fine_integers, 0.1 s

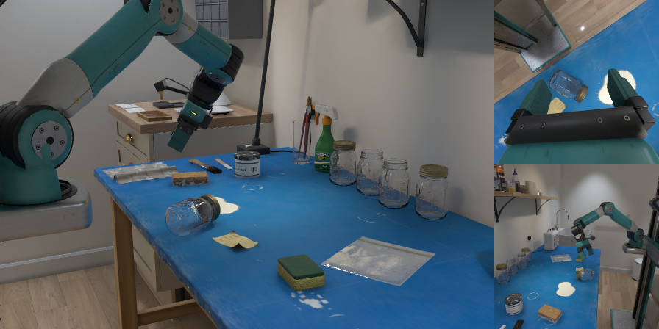R 595 229 220, -45 23 -86, 39 92 4, 94. Camera 156 -1118 512, 41 88 -25, 91 -42 -1
59467,22947,22030,-5096,-25759,-1929,9400

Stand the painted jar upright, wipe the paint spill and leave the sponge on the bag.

60621,21482,19041,-1420,-26448,-642,9400
